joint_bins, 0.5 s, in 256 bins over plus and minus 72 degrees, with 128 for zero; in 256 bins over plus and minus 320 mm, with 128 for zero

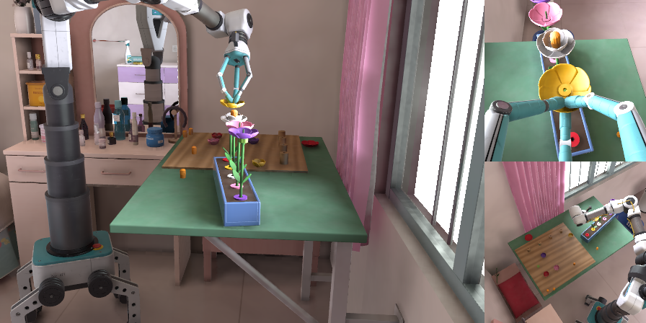R joints 103 56 -119 102 80 -108 -79, 493 -507 1038, -28 -57 -77, -60 73 -32, 3, tips 0 -6 199, 5 2 199, -10 6 200. Torso joints 438. Base. Camera 22 -1792 1253, 35 89 -28, 93 -36 2

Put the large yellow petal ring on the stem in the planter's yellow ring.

127 129 126 128 127 130 128 0 128 128 128 128 128 128 128 128 128 128 128 128 128
